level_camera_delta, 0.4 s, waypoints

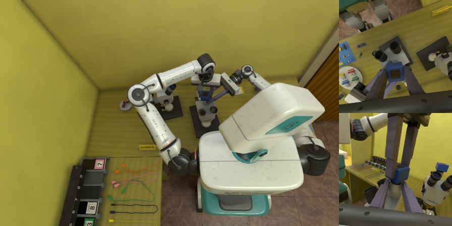R 53 942 554, -86 16 -48, -49 -2 87, 36. L 49 899 552, 1 100 3, -97 0 22, 45. Base. Camera 1240, -14 88 45, 99 16 0

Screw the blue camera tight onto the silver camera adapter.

R500500500500500500496 L498504501501602502490 B500500500
